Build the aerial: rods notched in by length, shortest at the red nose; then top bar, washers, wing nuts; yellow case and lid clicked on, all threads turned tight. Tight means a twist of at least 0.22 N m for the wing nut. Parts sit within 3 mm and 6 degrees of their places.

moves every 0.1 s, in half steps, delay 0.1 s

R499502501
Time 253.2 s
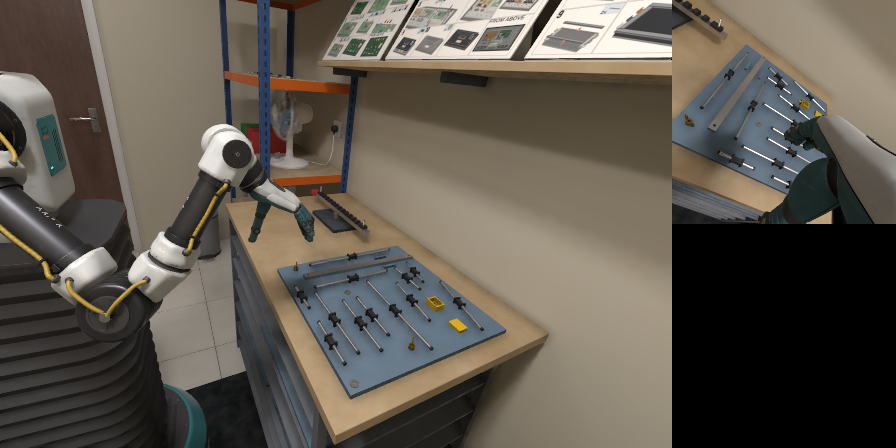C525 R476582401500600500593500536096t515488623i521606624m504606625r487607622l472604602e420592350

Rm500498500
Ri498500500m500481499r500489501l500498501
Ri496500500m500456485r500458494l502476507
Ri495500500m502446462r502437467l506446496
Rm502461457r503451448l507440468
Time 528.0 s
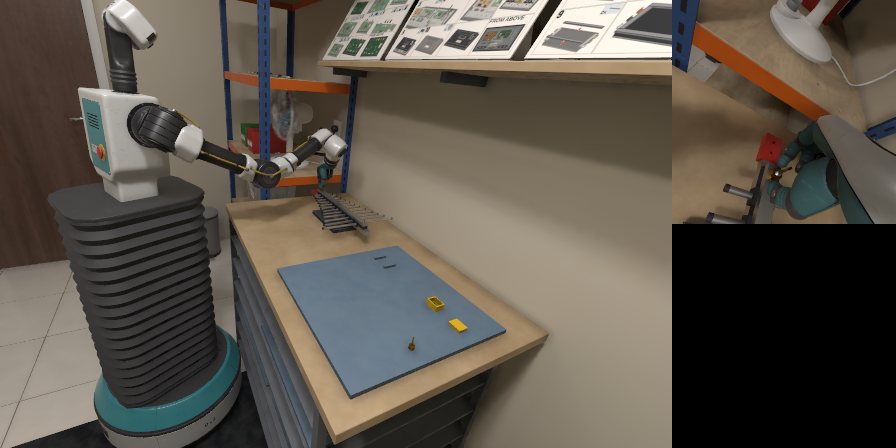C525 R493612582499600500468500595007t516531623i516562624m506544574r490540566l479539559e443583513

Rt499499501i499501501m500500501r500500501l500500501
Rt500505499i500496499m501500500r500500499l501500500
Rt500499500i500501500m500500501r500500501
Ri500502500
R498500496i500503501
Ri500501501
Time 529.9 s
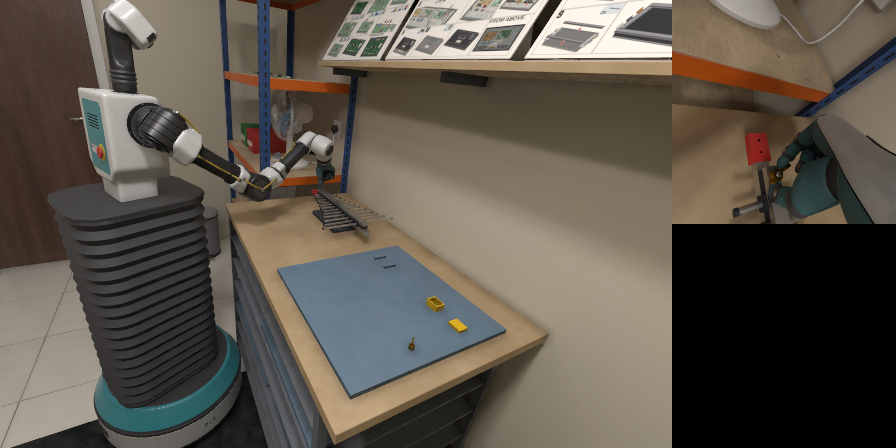C525 R492612582499600500520500598009t514530624i516563626m506544575r490540567l479539559e435595510

R500500497500540500500t503502501
R498500496500540500500t502502500
R500500497500540500500t502506499i500495499m500500499r500500499
R500502497501540499500t503511497i501490498m500500497r500500497l500500498
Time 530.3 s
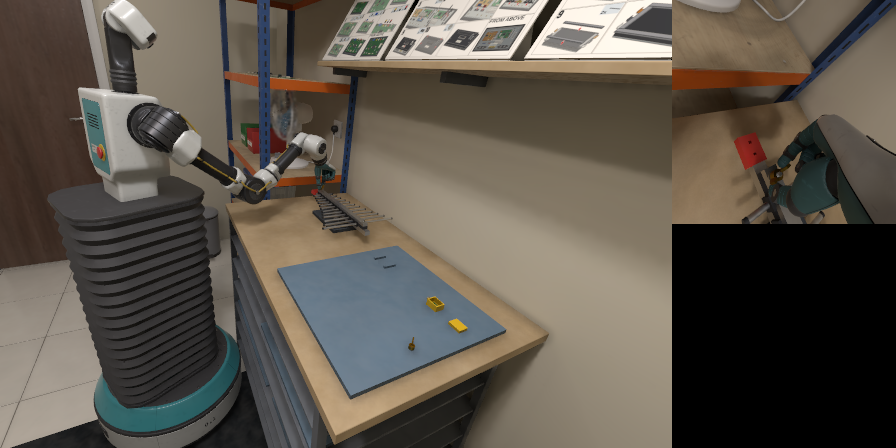C525 R492612582499600500546500589008t513530625i515564625m506544575r490540567l479539559e430598512

R500502497501540499500
R500502497500540500500t503508498i501493498m500500497r500500497l500500497
R500500497500540500500t503504499i500496499m500500497r500500497
R500500497500540500500t504503499i500498499m500500497r500500497l500500498
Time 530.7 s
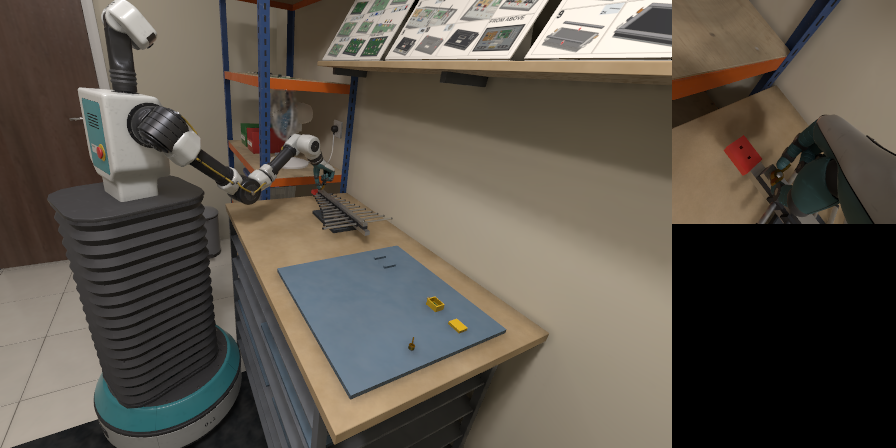C525 R492612582500600501569500573005t511532624i516560625m506544571r490540563l479539556e425600515

R501502496500540500500t504502500i499499500m500500497r500501498l500501498
R501500496500540500500m500500499l500501500
R501500496499540499500t505502500i499500500m500500501r500501501
R501502496497540500500t505502500m500500502l500500502
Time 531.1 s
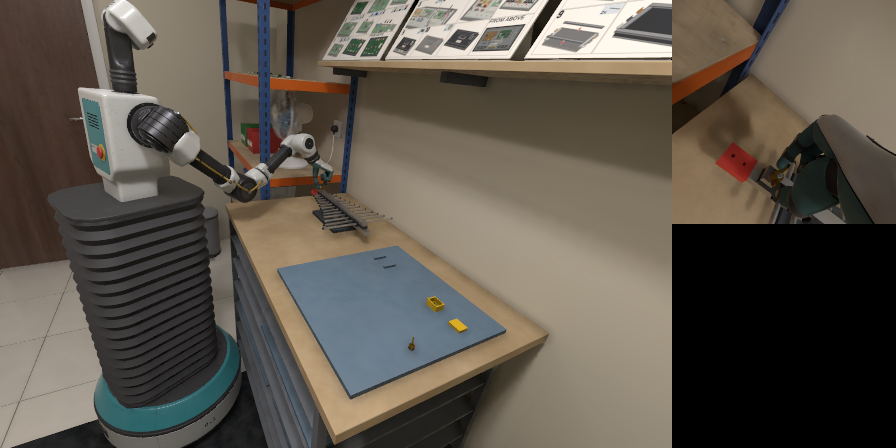C525 R492612583500600501586499551006t510531624i516561625m506544568r490540561l479540555e420600518

R500502494500536500500t505501500m500500502r500500502
R500502494500526500500m500500502r500500502l501499502
R500502494500518500500m500500502
R501500496500514500500i499500500r500500501
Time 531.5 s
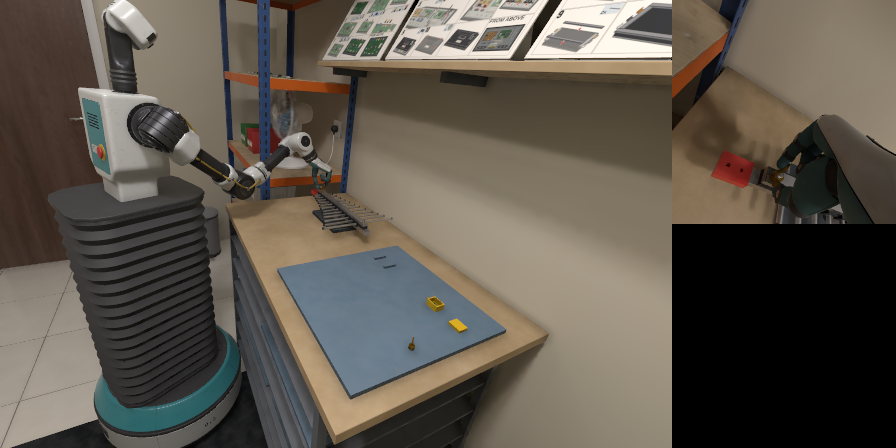C525 R492612583500600501595499532007t509531624i516561625m506544571r490541563l479539557e418598521

R500500494500514500500m500500501l500500501
R500502494500514500500m500500501r500500501
R500502494500514500500
R500500494500514500500
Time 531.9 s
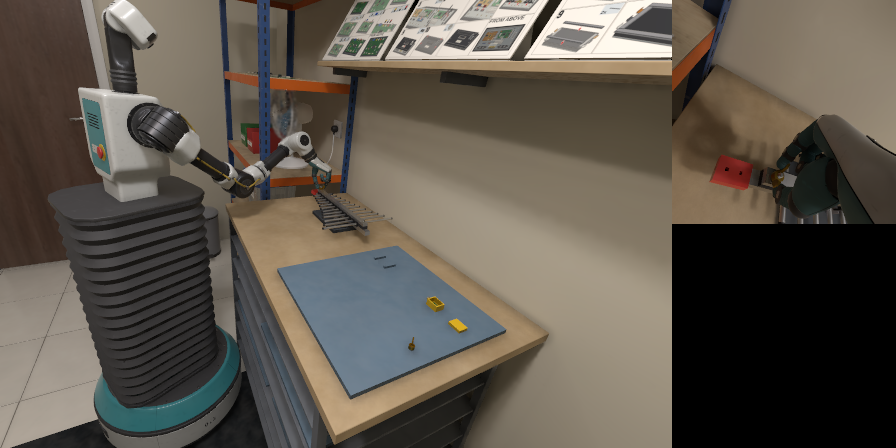C525 R492612583501600501597499523007t509531624i516561625m507544572r490540564l479539558e417597523

R500502494499514501500
R500502494499516501500
R500502494500516500500i499501500
R501502493500514500500
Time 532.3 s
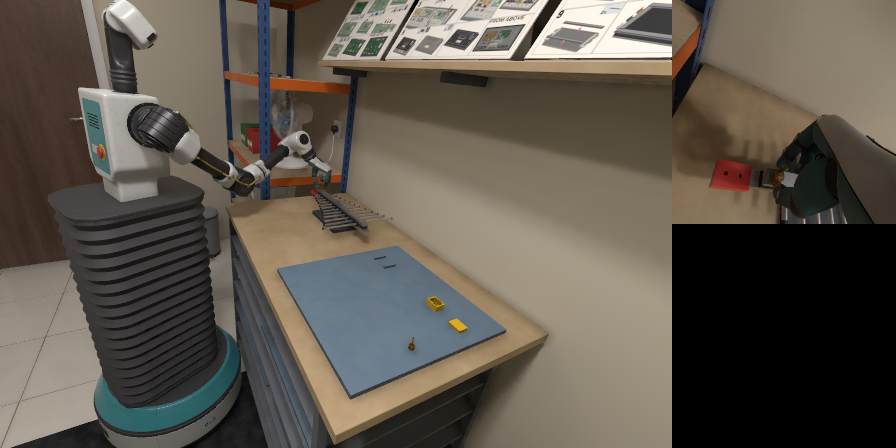C525 R492612583500600500599500514007t508531624i516561625m507544572r490541565l479539558e417596524

R501502493500514500500
R501500493500516500500
R501500493500516500500
R501502493499514501500
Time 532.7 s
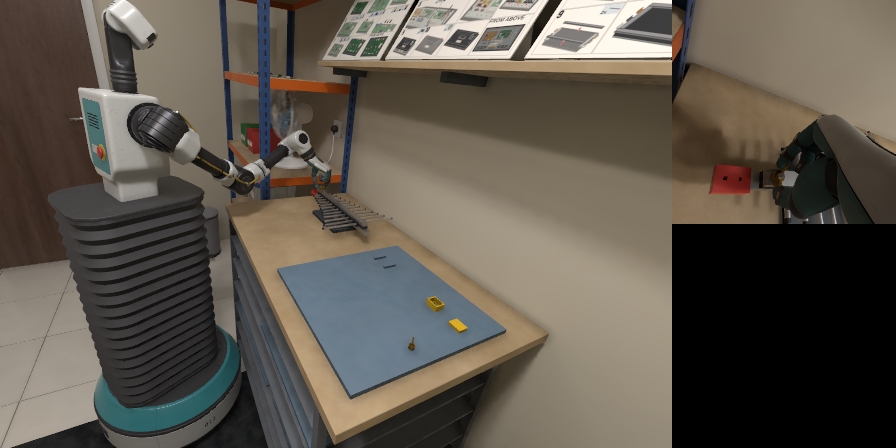C525 R492612583501600501600499505008t508529624i516562625m507544572r490541565l479539558e417595525

R501502493499514501500
R501502493500516500500
R501502493500516500500
R501502493500514500500
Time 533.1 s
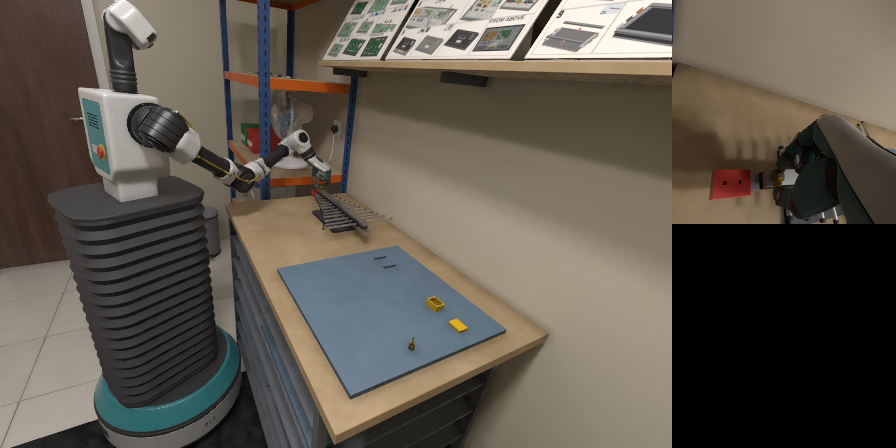C525 R493612583501600500600499496009t507529624i517561625m507544572r490541565l479539558e417593526

R501502493500514500500
R501502493501516501500
R501502493499516501500
R498500496500500500500
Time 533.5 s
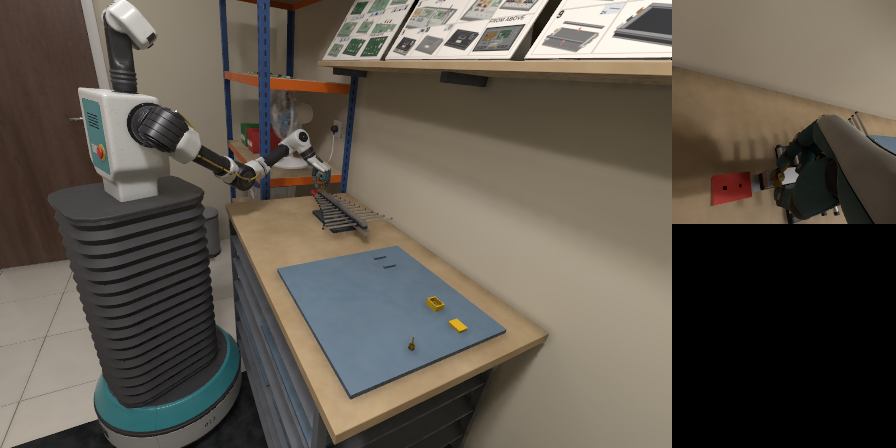C525 R493612583501600501599500487009t506529624i517561625m507544572r490541565l479539558e417592527

R498500496
hold
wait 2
R500502494500500500500
R501502493500488500500
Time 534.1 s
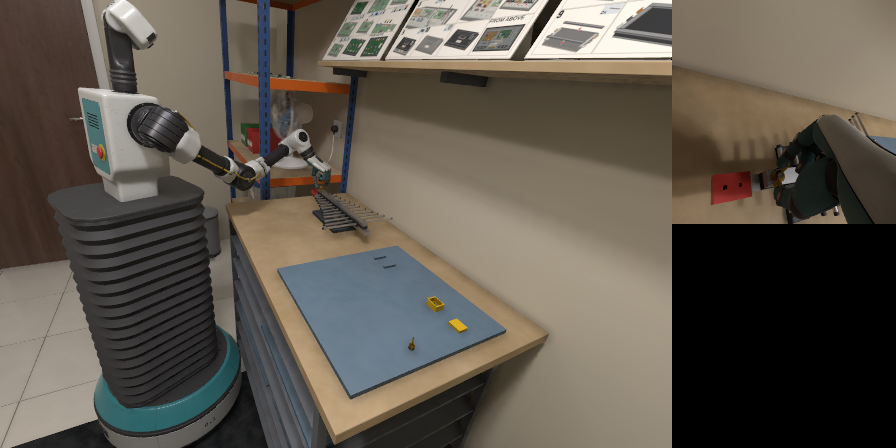C525 R492612583501600501599499489009t507529624i516562625m507544573r490541565l479539558e417592528

R503500491500474500500
R503500491500468500500
R503498491500466500500
R501498493500466500500
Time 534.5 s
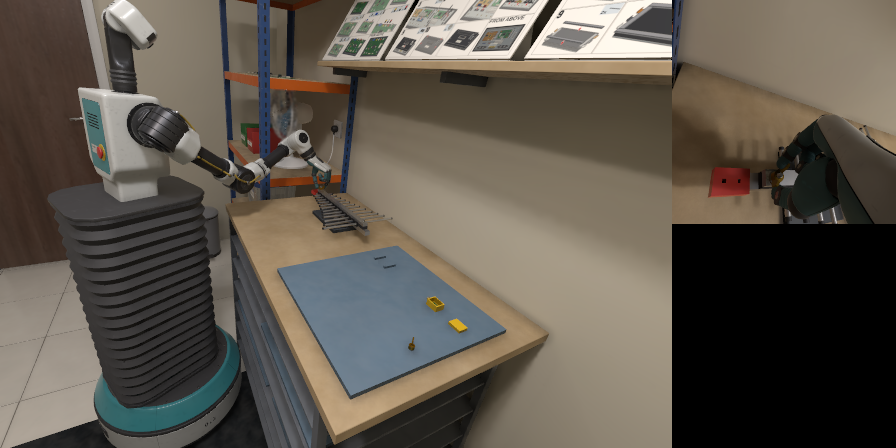C525 R493612583501600501600499504009t510529624i516562625m507544573r490541565l479539558e417594525

R503494494500466500500
R503488494500474500500
R501482496500482500500
R498474496
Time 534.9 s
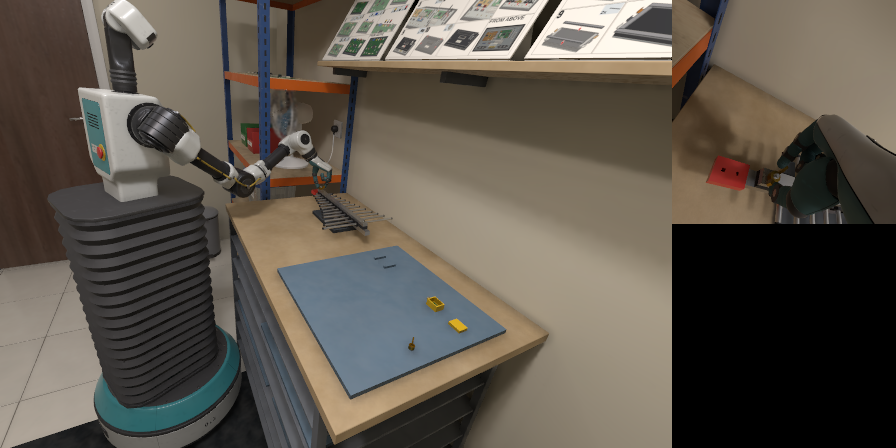C525 R493611582500600500597500526008t514530624i515563625m507544573r490541565l479539558e418597523

R498472496
R500480497t500499500m500500502r500500502l500500501
hold
hold
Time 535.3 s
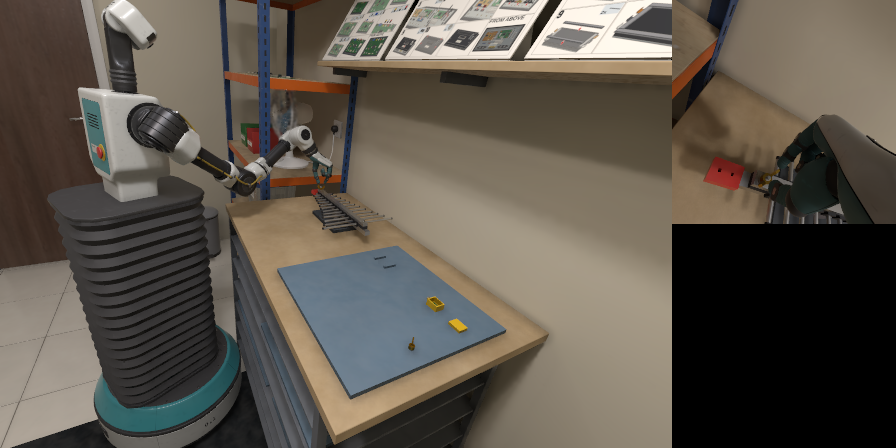C525 R493606582500600500596499529007t515531624i515563625m507544573r490540565l479539559e419595524

hold
Rt501499501i500503501
Rt500490502i499513502
Rt500478503i499526502
Rt500466499i499530499
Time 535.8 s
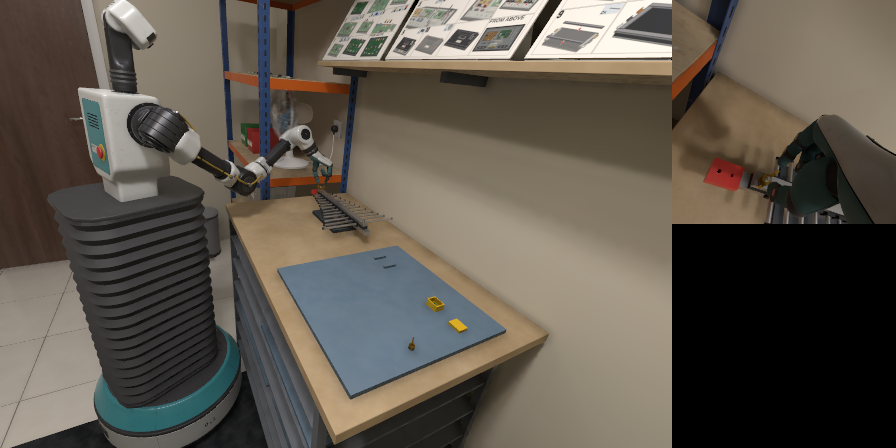C525 R493606582500600500596500529013t515528625i515567627m507544574r490540566l479539559e419595524

Rt501472497i501528496
Rt500479496
hold
hold
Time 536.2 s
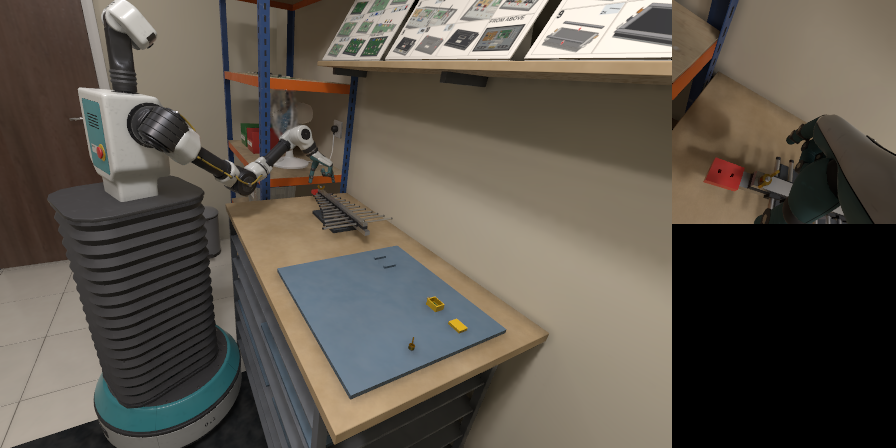C525 R493606582500600500596500529066t515492624i515603624m507544574r490540566l479539559e419595524

Ri500501500
hold
R500494494t501511502i500489502
R500484494i500488501
R501482496t500513500i500489500
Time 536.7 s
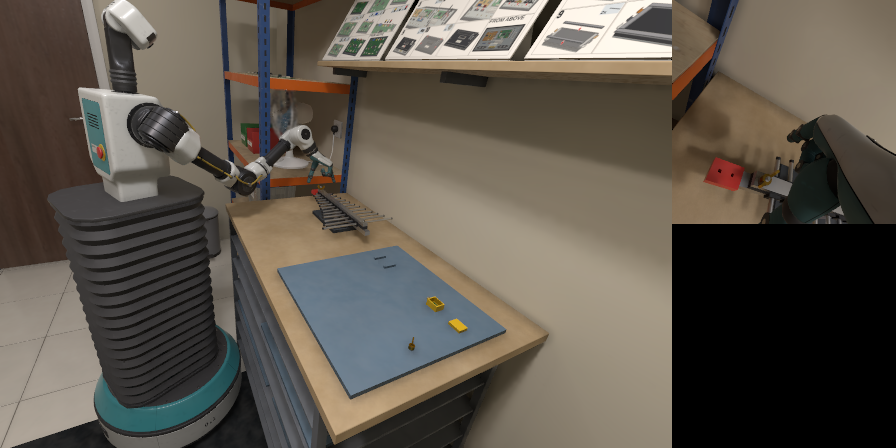C525 R493605582500600500596500529067t515490624i515601625m507544574r490540566l479539559e419595524

R501490496t500510495i500495497
Rt500510491i500491488
Rt500512483i500488482
R500502497t501510486i501490485
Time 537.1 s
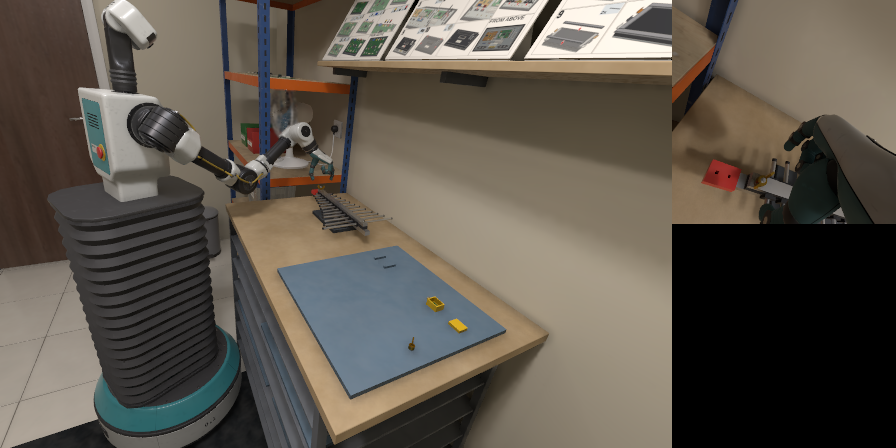C525 R493603582500600500596500529043t516507620i515586622m507544574r490540566l479539559e420594524

Rt500511491i501491493
Rt501510497i502490499
Rt500505499i500495500 B497495495
Rt500501500i500496500 B491487487
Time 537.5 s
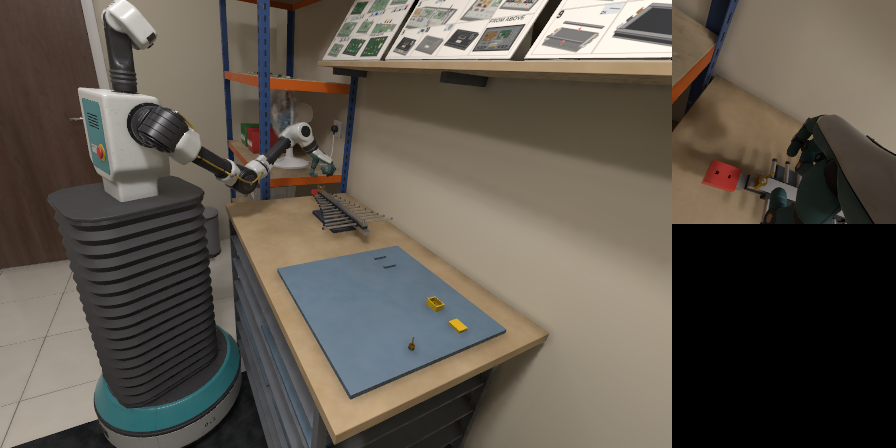C525 R493603582500600500596500529021t517521606i517571607m507544574r490540566l479539559e420594524

B484479479
R502500486501500501500t500501500 B478471471
Rt501500500 B474465465
Rt500502499i500497499m500500499r500500499 B472463462
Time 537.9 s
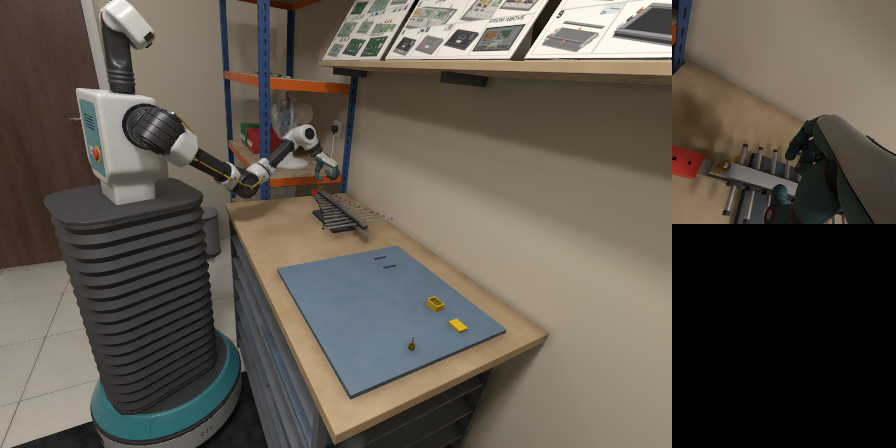C525 R500603565500600500597500524018t517523606i517568607m507544574r490540566l479539559e424594511

R501502499t500503500i500500501m499500500 B472463462
Ri500497499m500500499 B473464463
Ri500501500m500500501 B476468467
Rr500500501 B481475474
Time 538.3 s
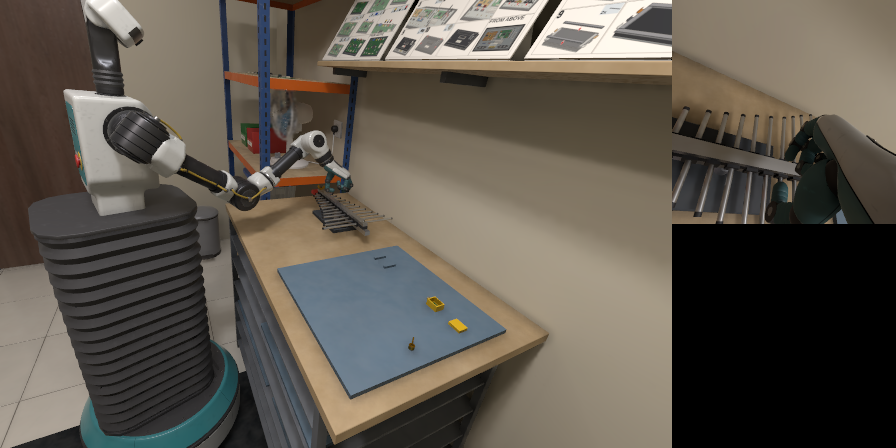C525 R511603529500600500599500513014t517526606i517566608m506544574r491540566l479539559e430594484

B487483482
B495492492
hold
Rm500500499
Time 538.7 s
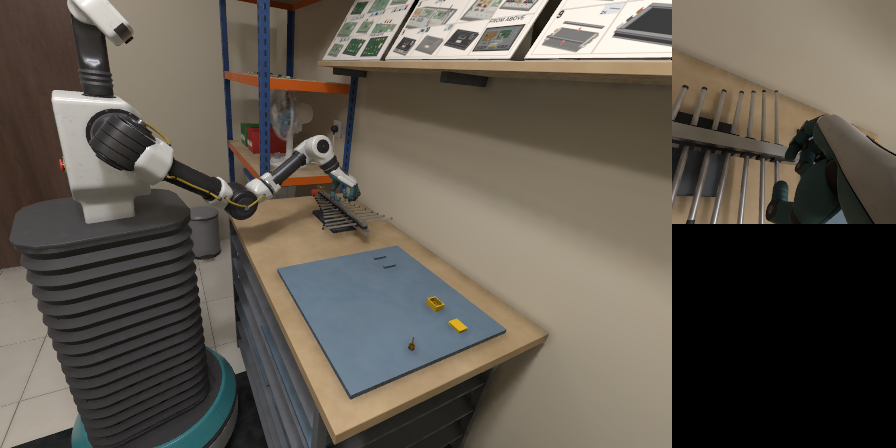C525 R515603510500600501600500508014t517527606i517567607m506544575r491540566l479539559e432593471

hold
hold
hold
hold
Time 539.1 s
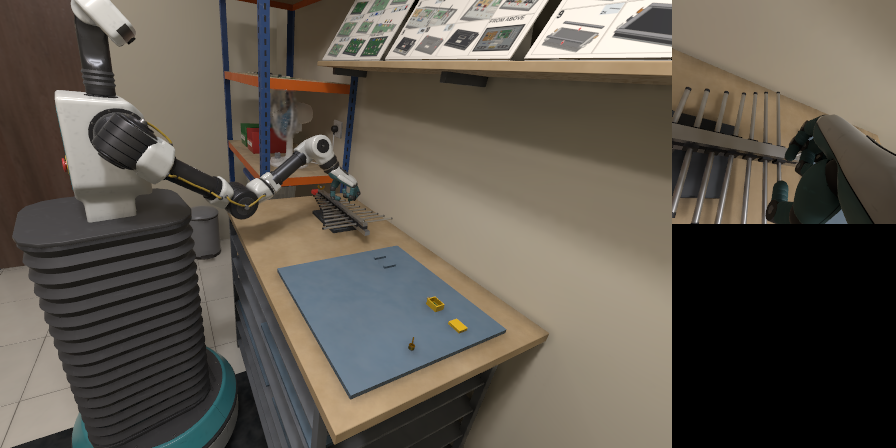C525 R515603512500600500600500508014t517527606i517567607m506544574r491540566l479539559e432594471

hold
hold
hold
hold
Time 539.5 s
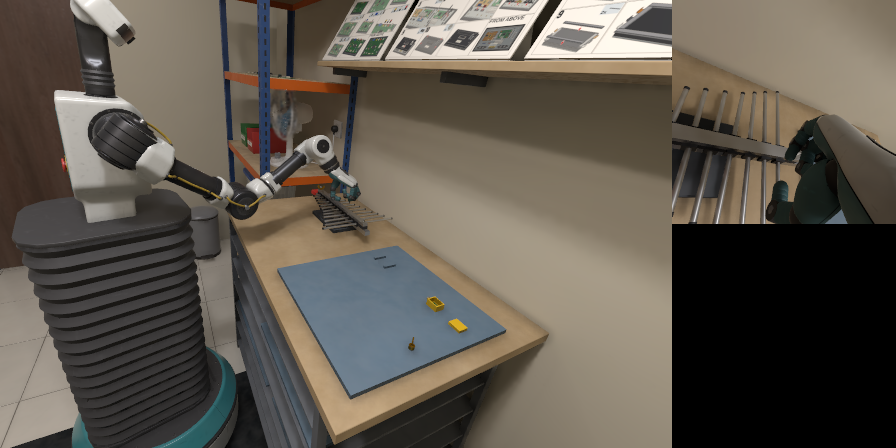C525 R515603511500600500600500508014t517527606i517567607m506544574r491540566l479539559e432594471

R504504479
R508508459
R519514430
R525516409500502500500
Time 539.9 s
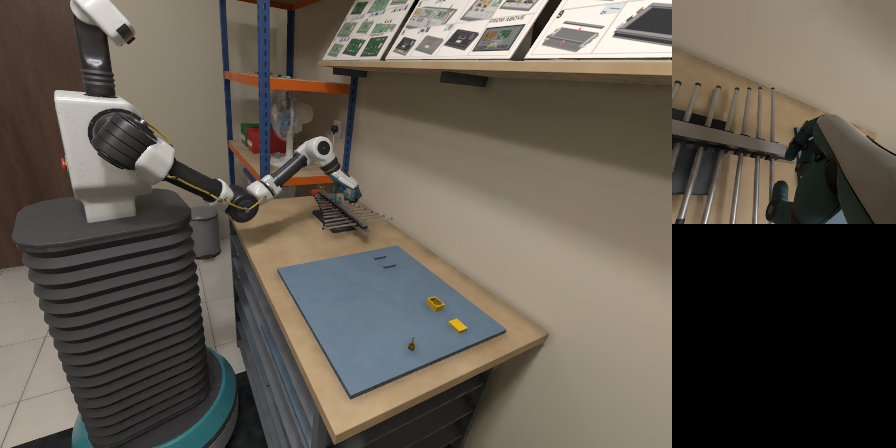C525 R517604507500600500600500508014t517527606i517567607m506544574r491540566l479539559e433595468

R530518394
R530520389
R530520389500502500500
R530520389
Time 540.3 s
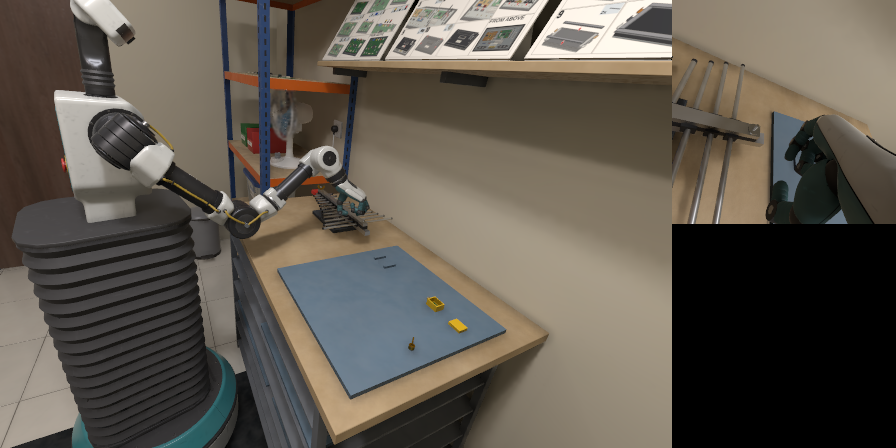C525 R522607486500600500600500507014t517527606i517567607m506544574r491540566l479539559e438601454

R530520389
R531520387500502500500
R531520387
R530520386
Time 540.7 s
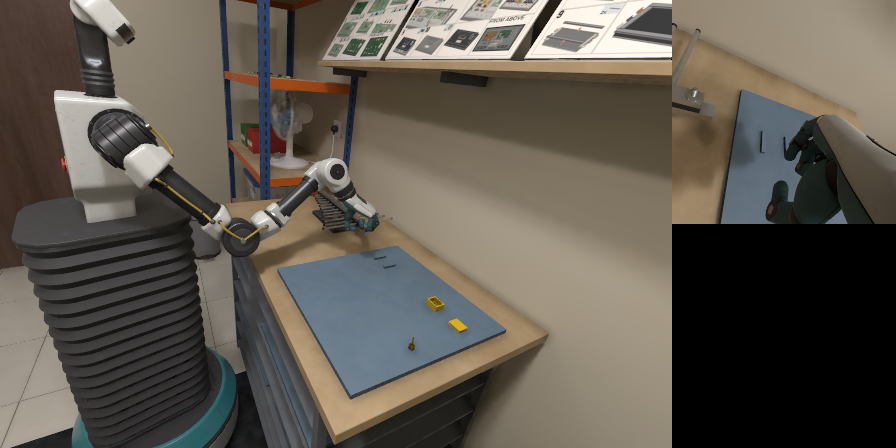C525 R529610464500600500600500506014t517527606i517567607m506544574r491540566l479539559e443605433

R529522387501502501500
R530520389
R531520387500502500500
R530520389
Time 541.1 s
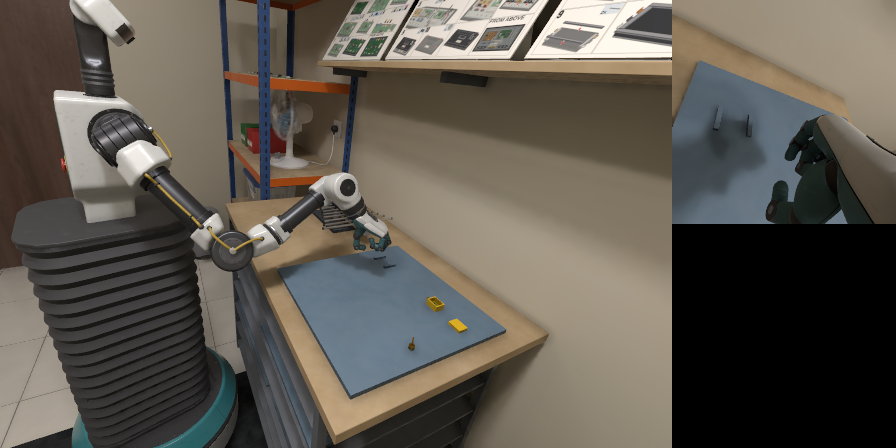C525 R535614442500600500600500505014t517527606i517567607m506544574r491540566l479539559e445602409

R529522387500502500500
R530520386501504499500
R530520389
R530520389
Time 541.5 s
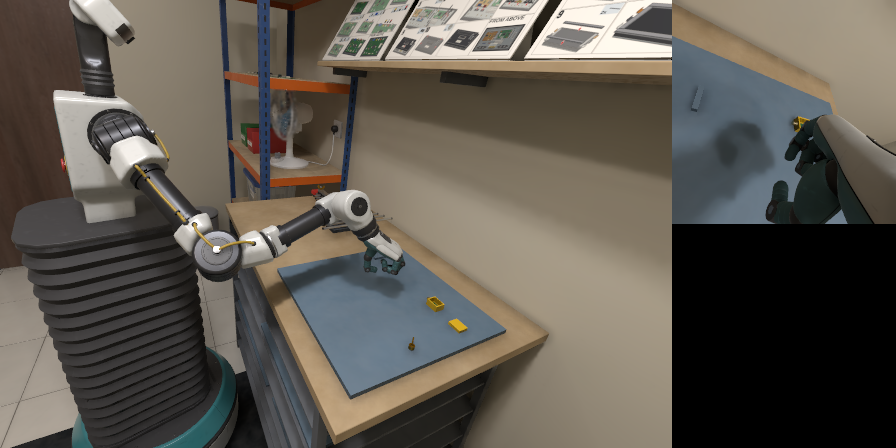C525 R541618420500600500600500503014t517527606i517567607m506544574r491540566l479539559e445594389

R529522387500502500500
R530522389
R530522389
R530522389500502500500
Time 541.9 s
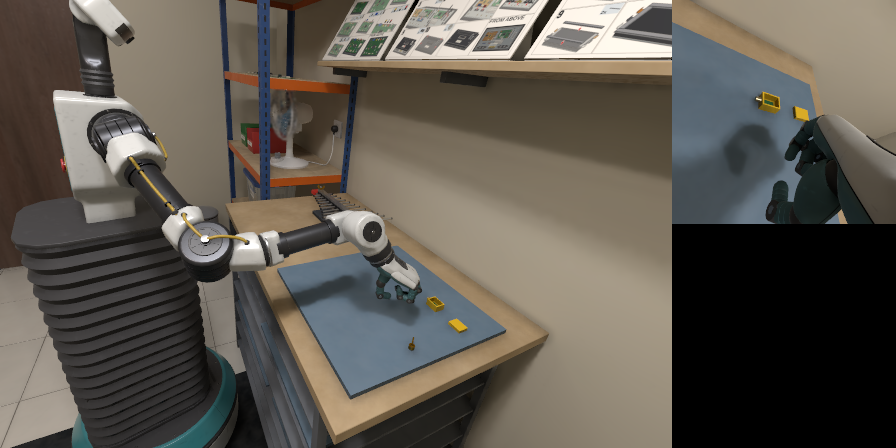C525 R547622398500600500600500502014t517527606i517567607m506544574r491540566l479539559e444584377

R528522397
R524524410499502499500
R518526437
R510526463
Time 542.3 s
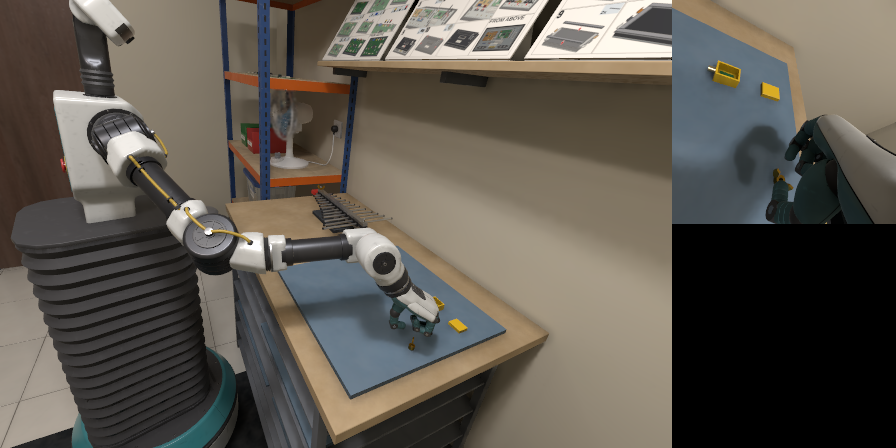C525 R552626378500600500600500501014t517527606i517567607m506544574r491540566l479539559e447580378

R504518484
R501508493
hold
hold
hold
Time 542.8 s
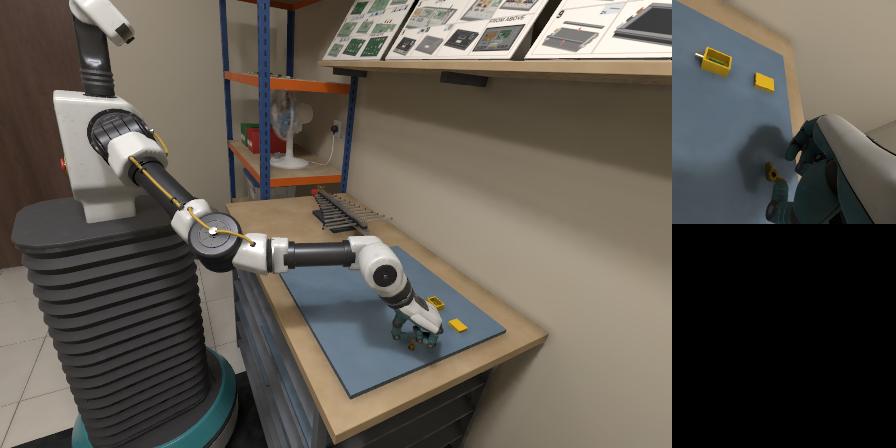C525 R553628376500600500600500501014t517527606i517567607m506544574r491540566l479539559e449581380

hold
R501504499
R503506497
hold
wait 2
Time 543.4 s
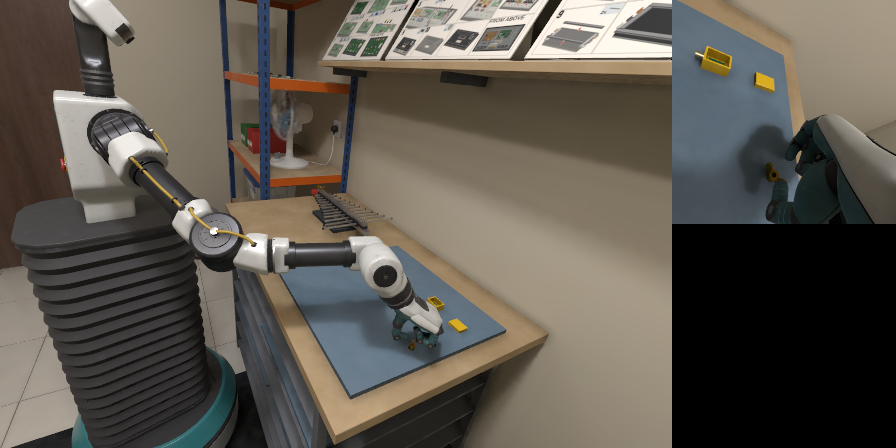C525 R553629376500600500600500501014t517527606i517567607m506544574r491540566l479539559e449581381

R500504497
R500510497
R500514497
R500516497501502501500
R501514496
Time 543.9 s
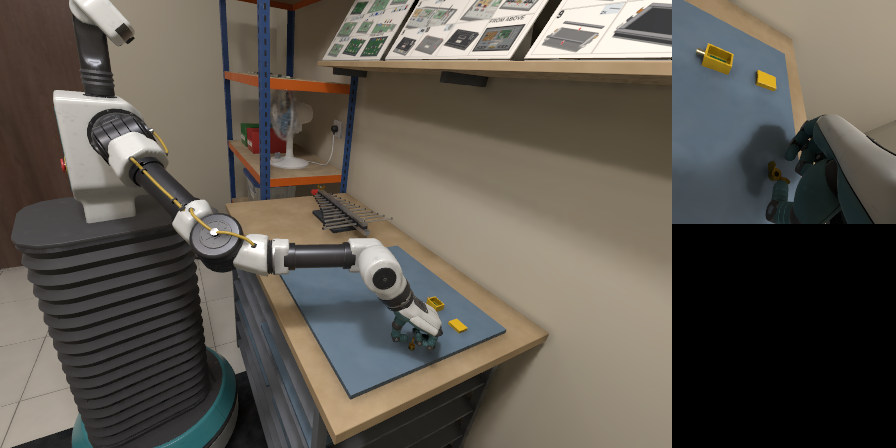C525 R553630376500600500600500501014t517527606i517567607m506544574r491540566l479539559e449581381

R501516496
R501516496
R501516499
R501514499
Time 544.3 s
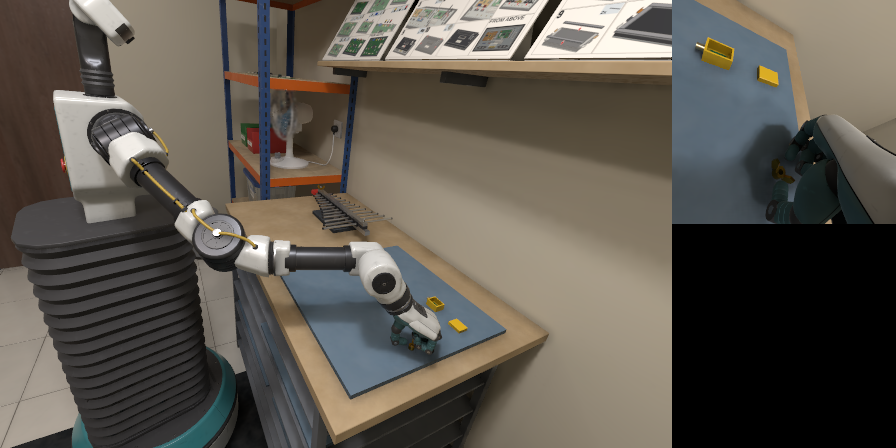C525 R553633376499600500600501500014t517527606i517567607m506544574r491540566l479539559e450582383

R500516497
R501516496
R501516496
R503512497
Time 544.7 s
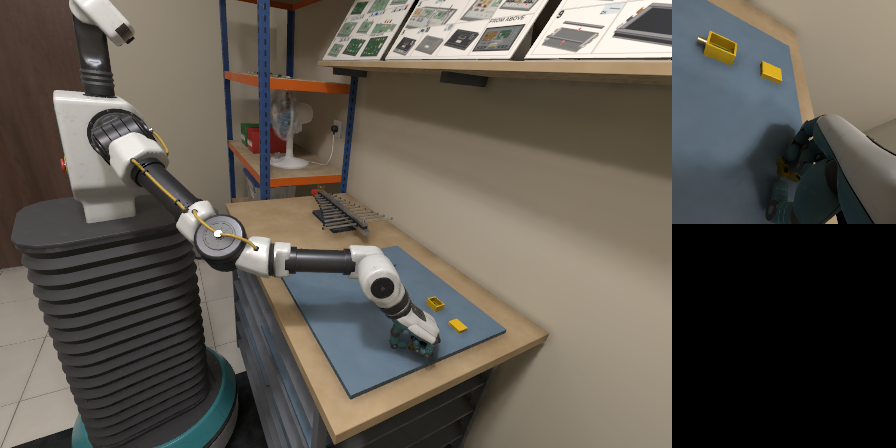C525 R553635376499600500600501500014t517527606i517567607m506544574r491540566l479539559e450583384

hold
R501502496
Ri500501501
hold
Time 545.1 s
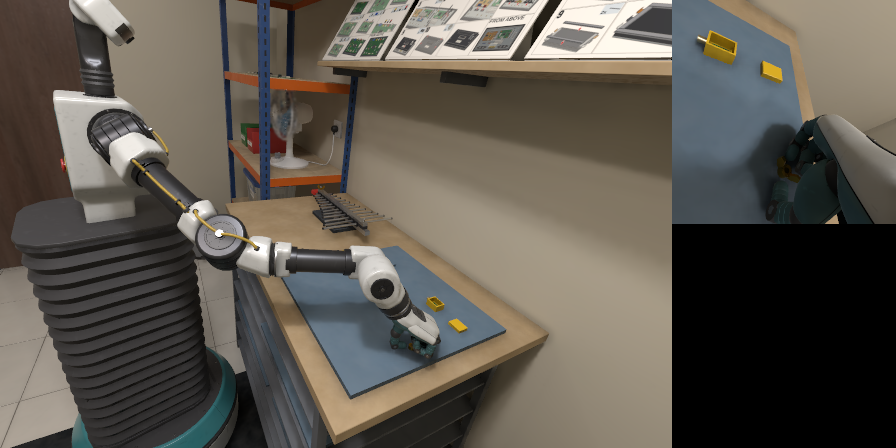C525 R553635376500600500600500500014t517527606i517567607m506544574r491540566l479539559e450583385

R500504497
hold
hold
Rt501505500i500495500
hold
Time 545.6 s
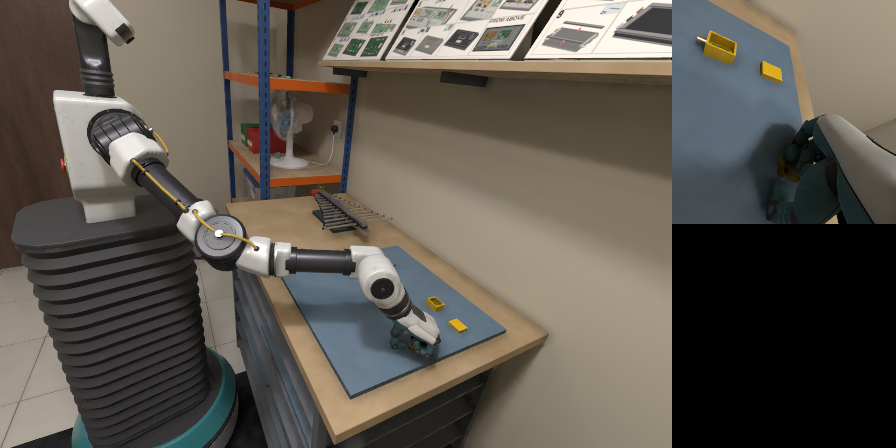C525 R553635376500600500600500500014t517527606i518568607m506544574r491540566l479539559e450583384

Ri500495500
Ri500495500
Rt500501500i501495500
Rt500502500i501495500
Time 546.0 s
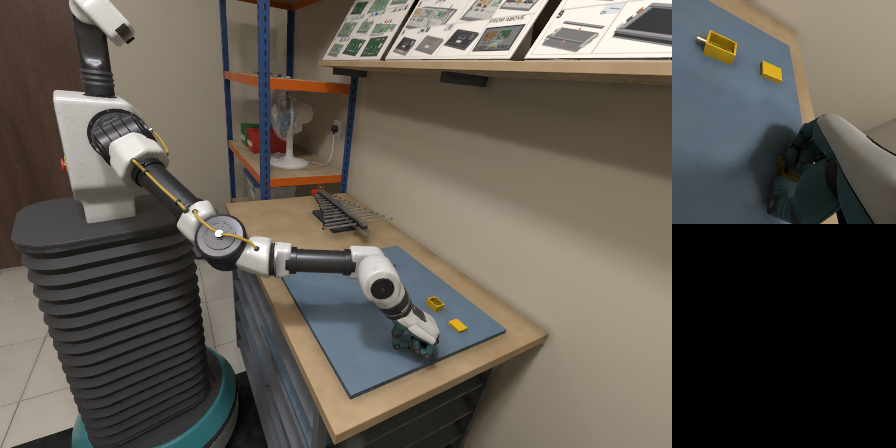C525 R553635376500600500600500500006t518532606i518562607m506543574r491540566l479539559e450583384

Rt500503500i501495500
Rt499500500i499500500
Rt500501499i500498499r500500499
Rt501504498i501497498m500500497r500500497l500500497
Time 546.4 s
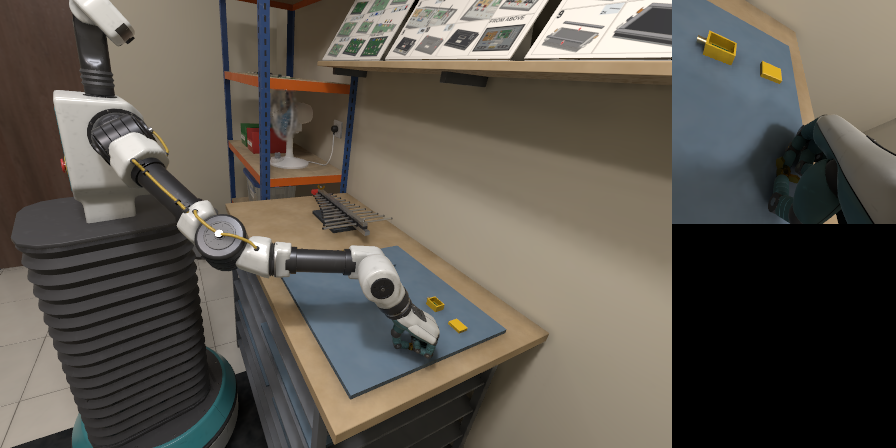C525 R553635376500600500600500500003t517533607i519558608m506544574r491540566l479539559e450583384

Rt501504498l501500497
R500506497t501504498i501495498m500500497r499500497
Rm500500497r499500497l501501498
Rt500504499m500500497r500500497l500500498
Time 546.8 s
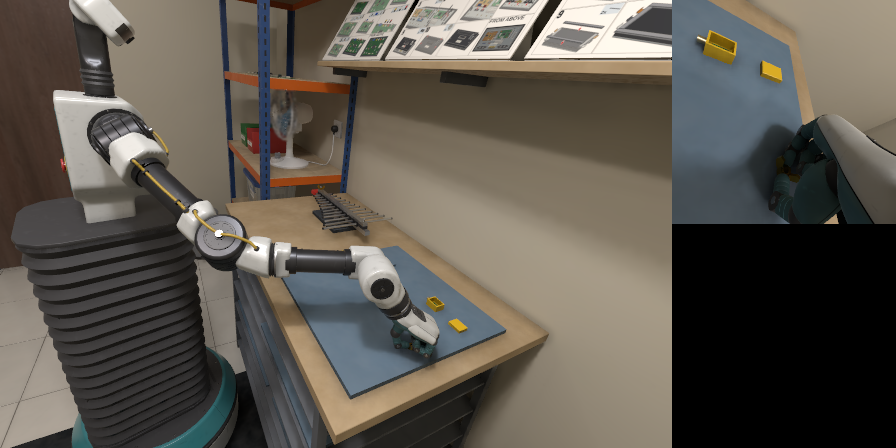C525 R553635376500600500600500500002t518534606i519558607m506544571r490540563l479539557e450583384

Rm500500497r500500497l500500498
Rm500500497r500500497l500500498
hold
Rm500500497r500501497l500501498
